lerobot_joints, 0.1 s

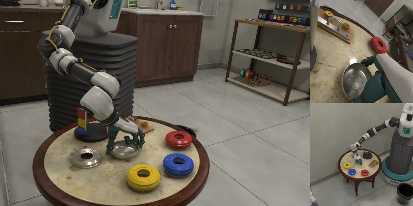R joints 20 54 70 92 -72 -79, 438 -510 527, 1 1 -100, 59 81 2, 96, tips 15 -13 123, 24 105 125, 6 106 125, -10 40 66, -22 40 59. Torso joints 138. Base. Camera 791 -1237 1030, -30 87 -38, 93 35 6
{"j1.pos": 19.9, "j2.pos": 54.1, "j3.pos": 69.9, "j4.pos": 91.9, "j5.pos": -71.6, "j6.pos": -78.9, "grip.pos": 100, "thumb_x.pos": 14.9, "thumb_y.pos": -12.7, "thumb_z.pos": 122.7, "index_x.pos": 23.7, "index_y.pos": 104.9, "index_z.pos": 124.6, "middle_x.pos": 6.2, "middle_y.pos": 106.1, "middle_z.pos": 125.2, "ring_x.pos": -9.7, "ring_y.pos": 40.4, "ring_z.pos": 65.8, "little_x.pos": -21.6, "little_y.pos": 39.5, "little_z.pos": 59.5, "t1.pos": 137.6, "forward.pos": 0.0, "left.pos": 0.0, "turn_left.pos": 0.0}

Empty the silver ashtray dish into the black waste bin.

{"j1.pos": 19.5, "j2.pos": 54.6, "j3.pos": 70.4, "j4.pos": 92.3, "j5.pos": -71.5, "j6.pos": -78.5, "grip.pos": 100, "thumb_x.pos": 14.9, "thumb_y.pos": -12.8, "thumb_z.pos": 122.6, "index_x.pos": 23.7, "index_y.pos": 105.7, "index_z.pos": 124.6, "middle_x.pos": 6.1, "middle_y.pos": 105.9, "middle_z.pos": 125.2, "ring_x.pos": -9.7, "ring_y.pos": 40.4, "ring_z.pos": 65.9, "little_x.pos": -21.5, "little_y.pos": 39.6, "little_z.pos": 59.5, "t1.pos": 137.6, "forward.pos": 0.0, "left.pos": 0.0, "turn_left.pos": 0.0}
